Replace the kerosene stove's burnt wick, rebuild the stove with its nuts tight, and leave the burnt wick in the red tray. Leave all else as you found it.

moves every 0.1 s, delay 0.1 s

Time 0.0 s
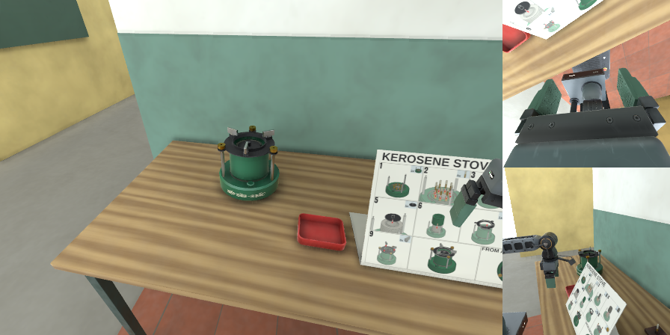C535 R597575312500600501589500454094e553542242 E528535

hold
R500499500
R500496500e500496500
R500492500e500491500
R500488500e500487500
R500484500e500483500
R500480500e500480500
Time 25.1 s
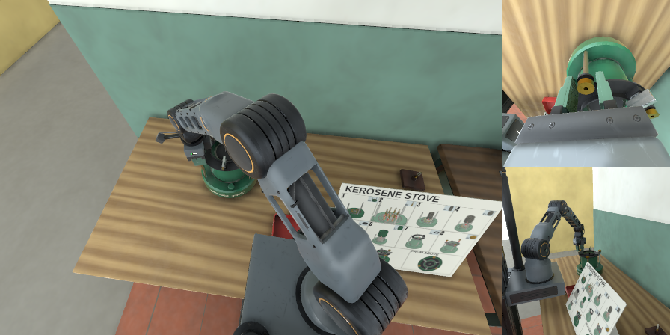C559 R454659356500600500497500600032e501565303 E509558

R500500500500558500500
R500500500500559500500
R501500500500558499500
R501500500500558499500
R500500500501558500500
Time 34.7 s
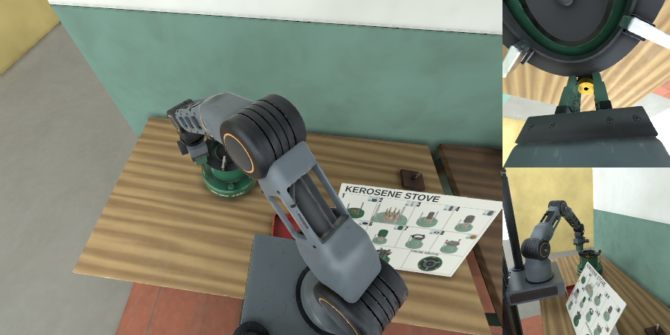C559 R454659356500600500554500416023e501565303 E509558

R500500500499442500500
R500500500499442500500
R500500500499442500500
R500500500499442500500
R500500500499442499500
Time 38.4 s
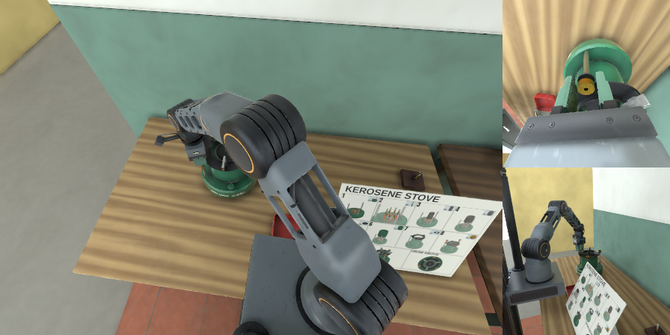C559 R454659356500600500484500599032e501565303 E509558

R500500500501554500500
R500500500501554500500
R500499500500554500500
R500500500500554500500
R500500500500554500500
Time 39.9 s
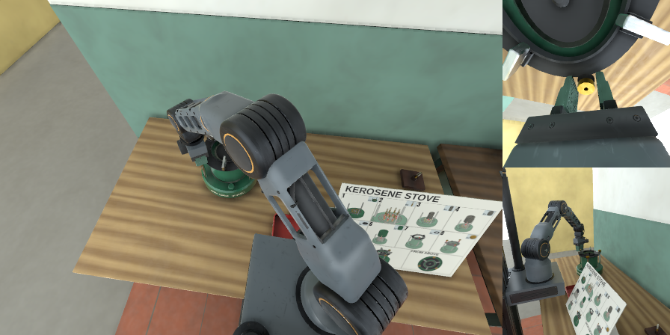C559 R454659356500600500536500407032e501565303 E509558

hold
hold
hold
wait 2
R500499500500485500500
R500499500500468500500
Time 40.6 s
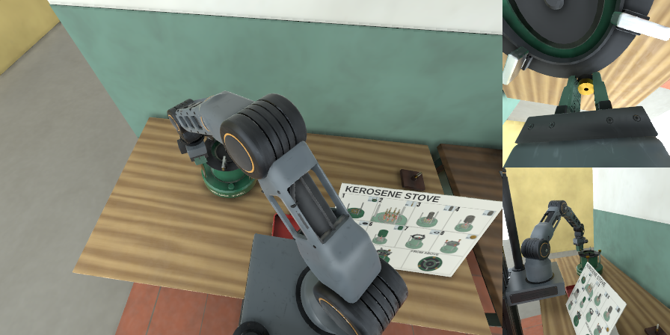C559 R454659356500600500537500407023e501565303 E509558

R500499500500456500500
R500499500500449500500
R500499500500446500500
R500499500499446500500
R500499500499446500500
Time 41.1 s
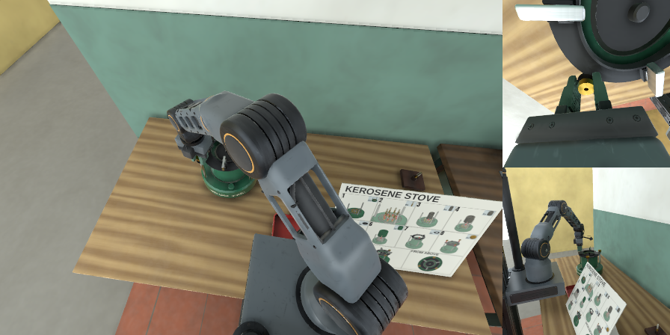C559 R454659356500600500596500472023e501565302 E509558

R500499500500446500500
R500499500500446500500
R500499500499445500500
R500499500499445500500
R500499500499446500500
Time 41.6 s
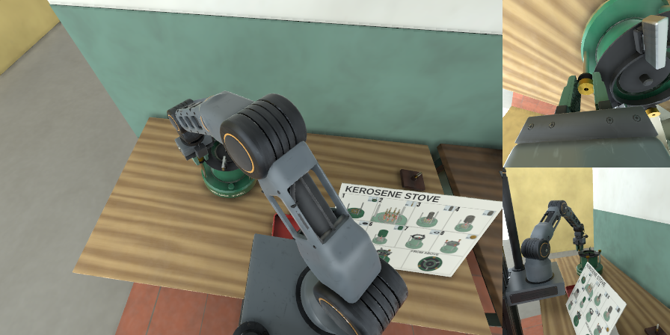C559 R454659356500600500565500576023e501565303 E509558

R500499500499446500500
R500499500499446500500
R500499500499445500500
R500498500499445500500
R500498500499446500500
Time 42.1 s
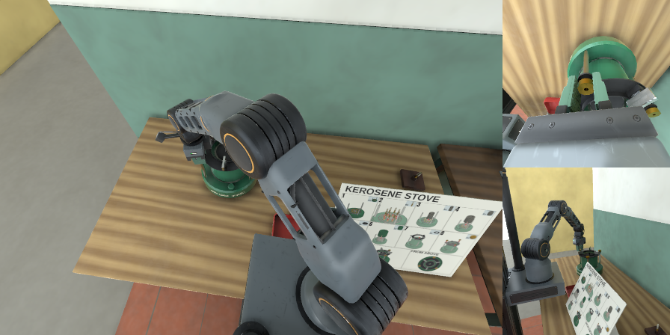C559 R454659356500600500468500595023e501565302 E509558

R500498500499446500500
R500500500500446500500
R500500500500446500500
R500500500500446500500
R500500500500447500500
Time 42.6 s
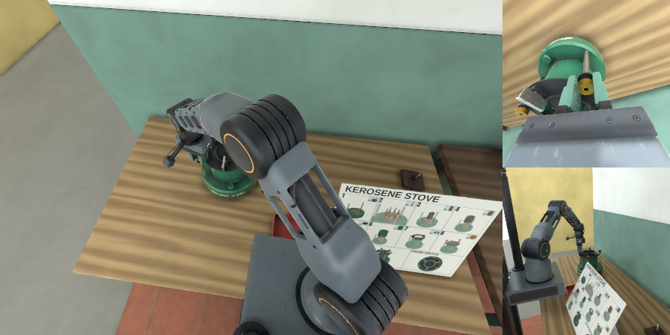C559 R454659356500600500405500531023e501565302 E509558

R500500500499453500500
R500499500499462500500
R500498500500478501500
R500496500
R501497500500499500500
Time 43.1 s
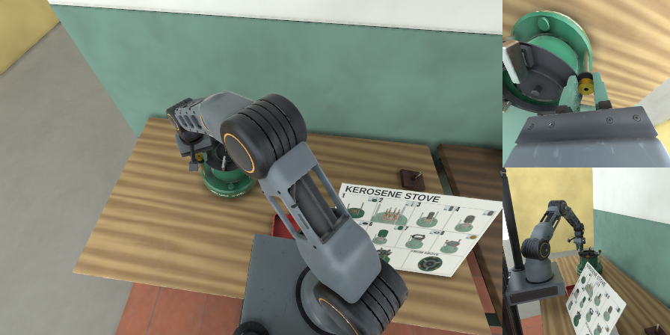C559 R454658356500600500406500466023e502565302 E509558

hold
hold
R500485499500505500500
R499471498500512500500
R496466493500527500500
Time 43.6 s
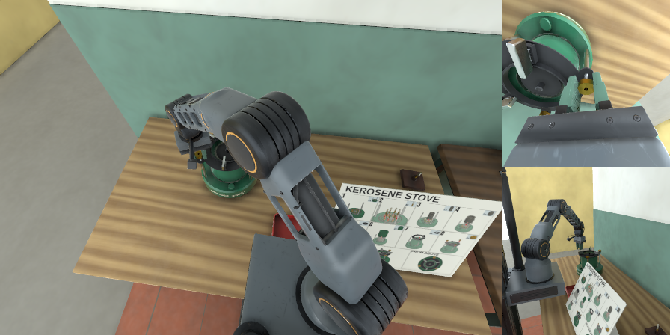C559 R454653356500600500404500471023e502563301 E509558

R493472488500542500500
R489486481500548500500
R487500476500549500500
R487513477500550499500
R489520479500550499500
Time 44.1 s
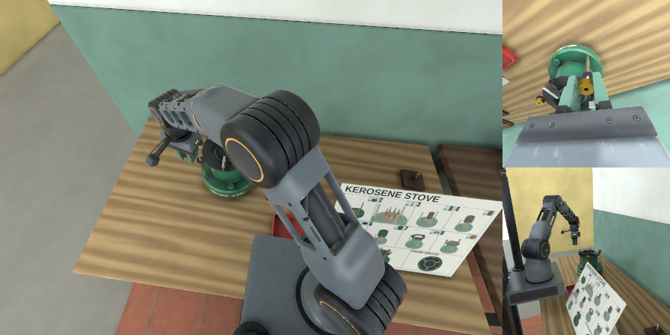C559 R449645347500600500413500550023e503557295 E509558

R490525482500551500500
R492527484501551500500
R493528486501551500500
R494529487500551500500
R494530489500551501500
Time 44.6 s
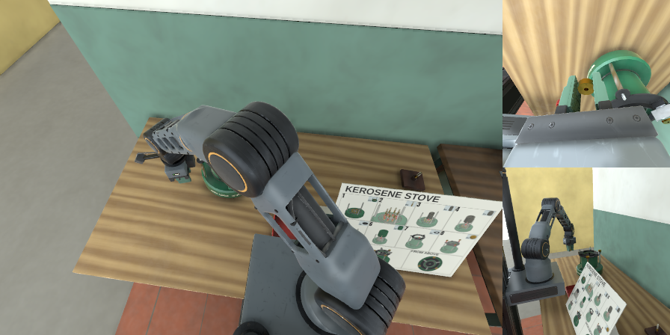C559 R444660338501600500492500600023e497561294 E509558

R495532490501549500500
R495538490500538500500
R495545491500526501500
R497549493500513501500
R498550495500504500500
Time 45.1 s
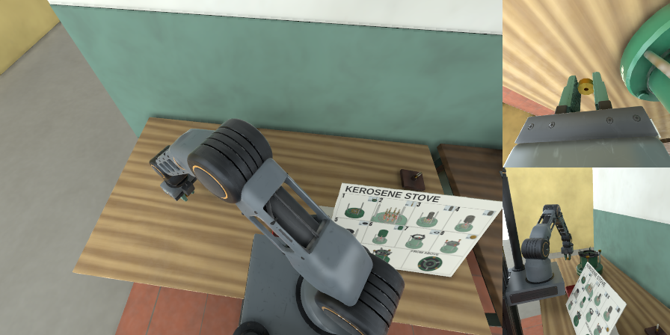C559 R441681332500600500559500581023e490571296 E509558

R499547497
R500540499
R501528500
R501517500
R500507500
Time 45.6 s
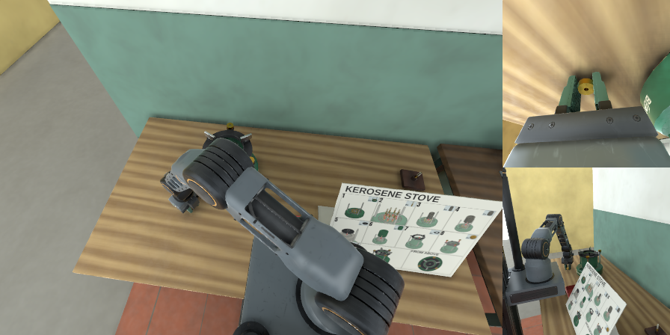C559 R440703331500600500560500580023e483587300 E509558

hold
hold
R501502500500500500517
hold
hold
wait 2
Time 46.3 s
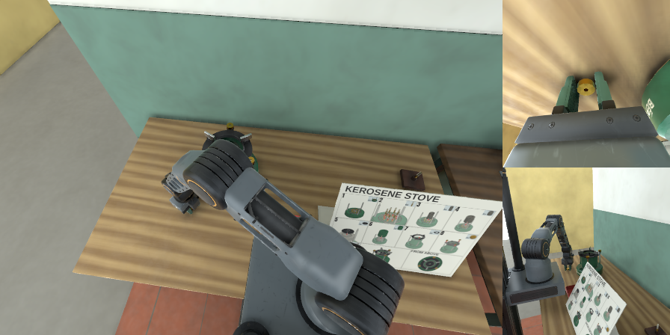C559 R440704332500600500560500580034e483589300 E509558

hold
hold
hold
R500484500500501500500
R500467500500504500500
R501454501500516500503
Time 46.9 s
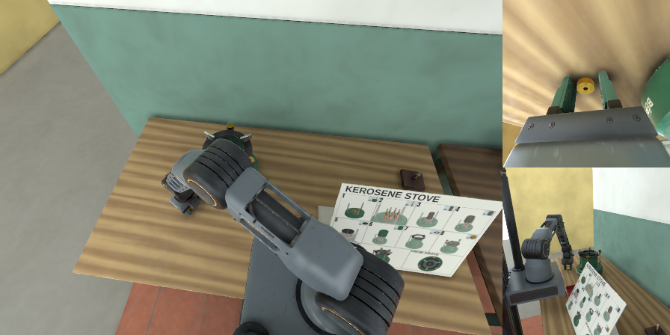C559 R440699331500600500561500579040e485583299 E509558

R504449502500531499500
R507448504500543499500
R510450504500550500500
R514453506500553500500
R518455508500553499500
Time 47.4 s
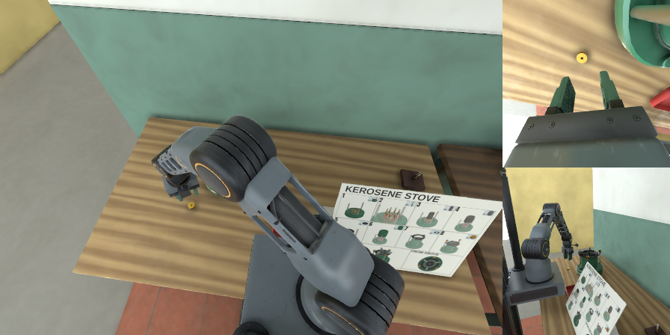C559 R443675333500600500595500530043e492567295 E509558

R524458510500553499500
R530462512500553500500
R535468514500553500500
R539475516500552499500
R542483518500553499500
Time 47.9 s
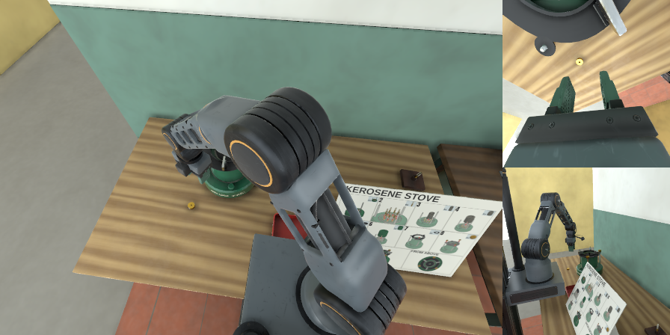C559 R458653338499600500576500434043e506553291 E509558

R545490518501553499500
R546498518500552499500
R546504518500552500500
R544509518501551500500
R540512516501547499500
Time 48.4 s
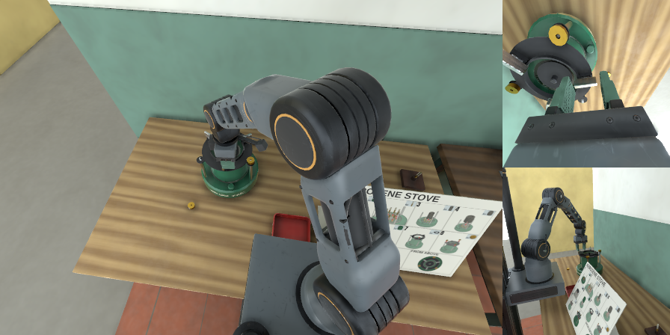C559 R482649348499600500485500401043e519547293 E509558

R529512511500536499500
R518509507500523500500
R508505503500511500500
hold
R500500500
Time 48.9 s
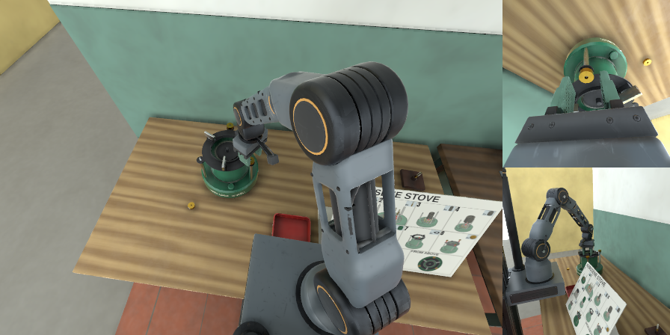C559 R496654354499600500433499426043e523548297 E509558

hold
hold
R499507500
R499514500
R499515500
R500512500
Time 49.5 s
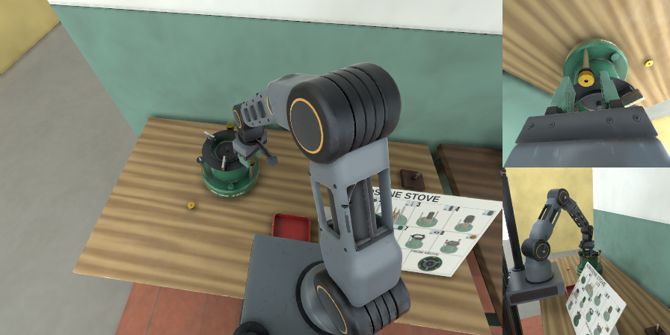C559 R496657354500600500433500426043e523550298 E509558

hold
R500502500
R500500500
R500500500500500499460
R500500500500500499460
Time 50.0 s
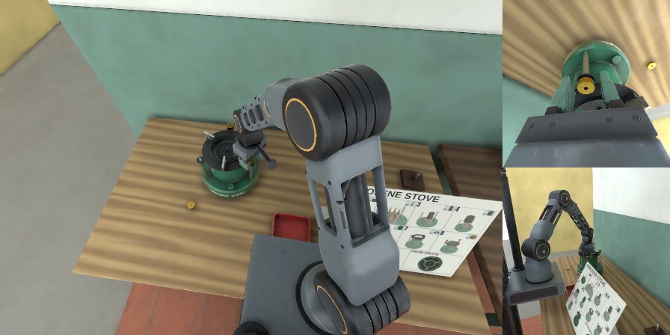C559 R496660354500600500433500426043e522551300 E509558

R500500500500500500460
hold
R501500500500500500464
hold
hold
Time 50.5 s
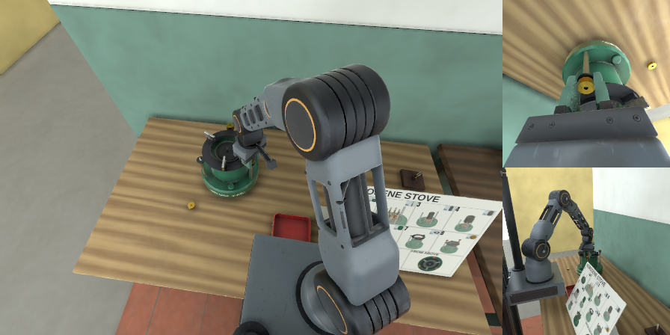C559 R496660354500600500433500426025e522551300 E509558

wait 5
R500500500500483500500
R500500500500465500500
R500500500500453500500
R500500500500446501500
R501500501499442501500
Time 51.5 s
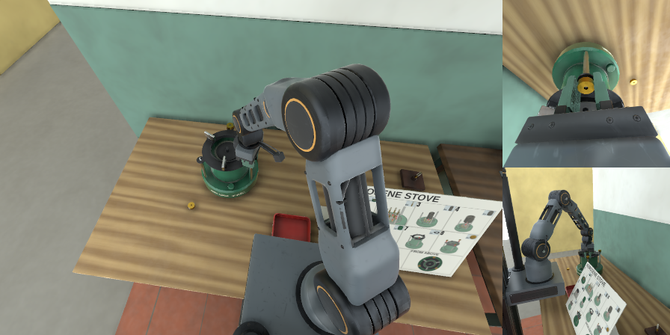C559 R496660354500600500472500404025e522551300 E509558

R501500501499441500500
R501500501499442500500
R500500502499442500500
R500500502499442500500
R500500502499442500500
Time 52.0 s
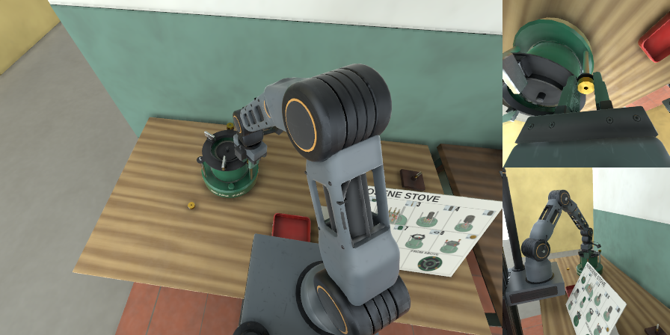C559 R496660354500600500574500432025e522551300 E509558

R500500502500442500500
R500500502500442500500
R499500503500442500500
R499500503500442500500
R499500503500441500500
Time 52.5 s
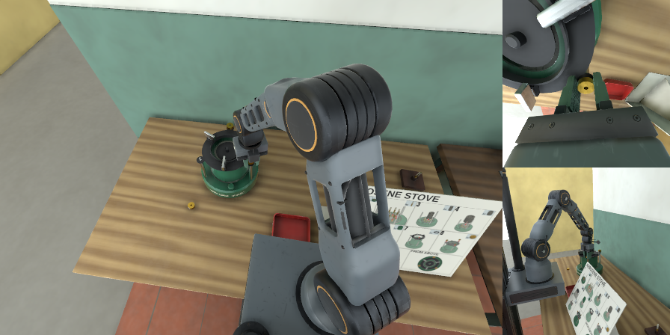C559 R496660354500600500593500536025e522551300 E509558

R499500502500441501500
R498500502500442501500
R498500502499442501500
R498499502499442500500
R498499501500442501500
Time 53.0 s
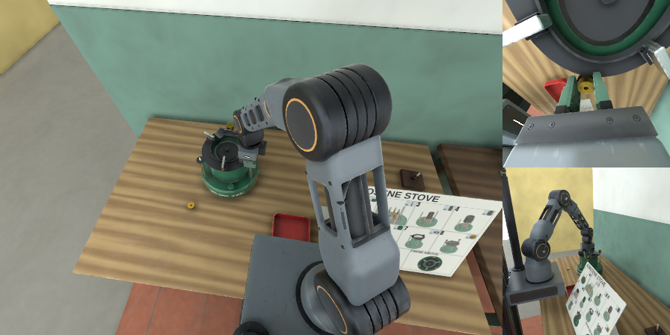C559 R496660354500600500509500600025e522551300 E509558

R498499501500442501500
R498499501499442501500
R498499501499442500500
R499499500500443500500
R499499500500450500500
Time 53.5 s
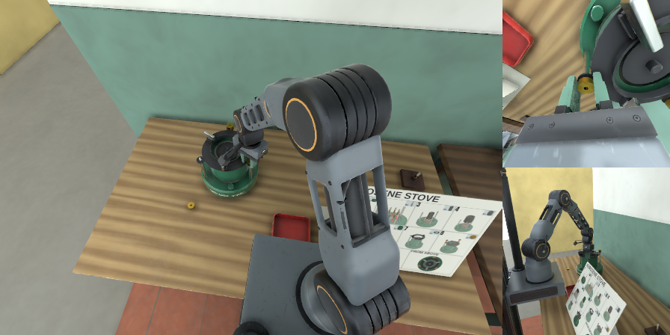C559 R496660354500600500415500552025e522551300 E509558

R499499500499459500510
R499499500499476500508
hold
hold
hold
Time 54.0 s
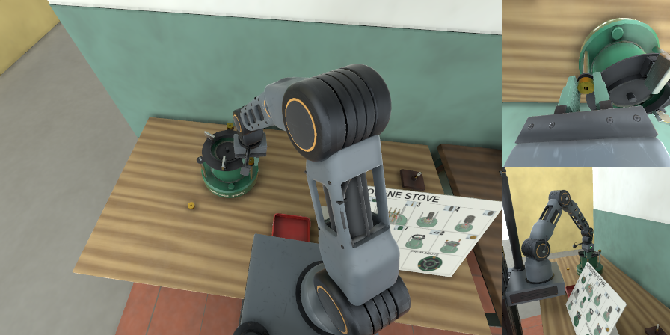C559 R496660354500600500400500494024e522551300 E509558

hold
hold
hold
hold
hold
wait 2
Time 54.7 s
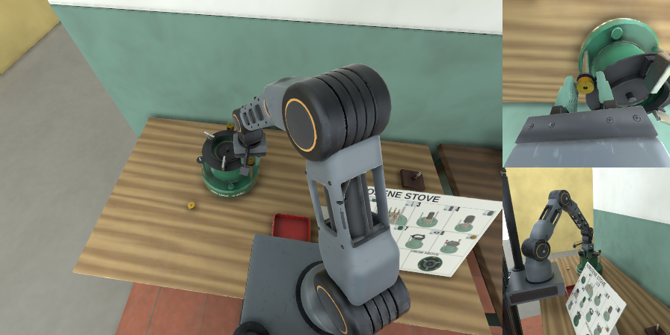C559 R496660354500600500400500495033e522551300 E509558

R500500500500517500500
R500500500501535500500
R500500500501547500500
R500500500500554500500
R501500500500557500500
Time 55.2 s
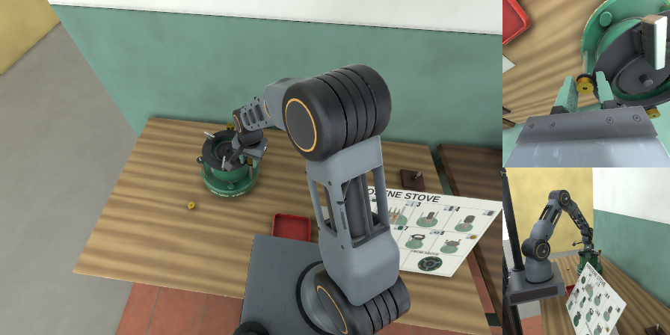C559 R496660354500600500413500549033e522551300 E509558

R501500500500558500500
R500500500500558500500
R500500500500558499500
R500500500500558499500
R500500500501558500500
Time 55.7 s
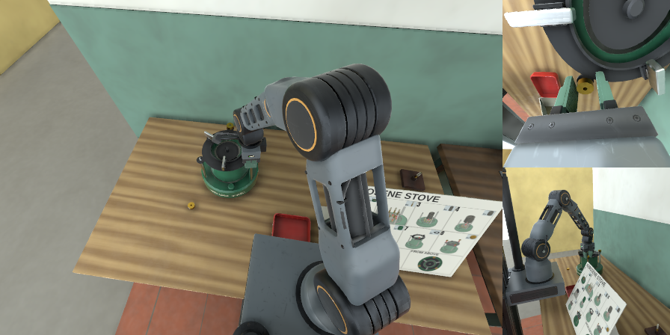C559 R496660354500600500505500600033e522551300 E509558

R500500500501558500500
R500500500500558500500
R500500500500559500500
R500500500500559500500
R500500499500558500500
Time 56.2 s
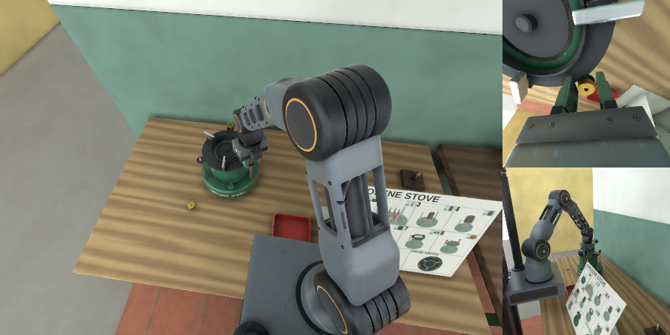C559 R496660354500600500592500540033e522551300 E509558

R500500500500558499500
R500500500500558499500
R500500500501558500500
R500500500501558500500
R500499500500558500500
